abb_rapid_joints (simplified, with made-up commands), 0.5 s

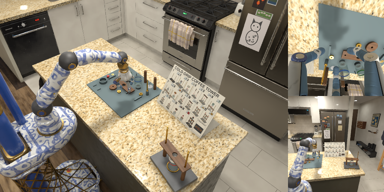R joints 28 32 22 85 -11 59 -74, 584 -109 152, 12 2 -99, 36 93 6, 66, tips 0 -41 146, 36 20 146, -36 21 147. Torso joints 590. Base. Camera -117 -1064 1163, 49 55 -68, 74 -67 0
MoveAbsJ [28.2,31.6,22.0,85.4,-10.7,58.9,-73.8], v10, fine, tool0;
g_MoveTo 66.4;
Set_thumb [0.0,-41.0,146.3];
Set_index [35.9,20.4,146.5];
Set_middle [-35.6,20.9,146.6];
Set_torso [589.6];
Set_base [0.0,0.0,0.0];

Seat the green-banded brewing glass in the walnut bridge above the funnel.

MoveAbsJ [28.3,31.6,22.0,85.3,-10.6,58.9,-73.9], v40, fine, tool0;
g_MoveTo 66.5;
Set_thumb [0.0,-40.6,146.3];
Set_index [36.3,20.5,146.5];
Set_middle [-35.8,21.4,146.6];
Set_base [0.0,18.2,0.0];
